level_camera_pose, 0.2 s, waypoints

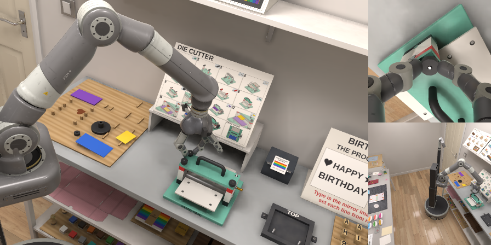R 154 869 970, 0 100 0, 90 0 43, 18, tips 0 -21 175, 30 108 170, 0 20 177, -30 111 168. Camera 1011, 9 60 79, 99 -15 0
R538717493500600500590500543018t500500500i500500500m500500500r500500500

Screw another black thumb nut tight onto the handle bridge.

R538717493500600500590500543003t500524489i500501499m500462480r500494504
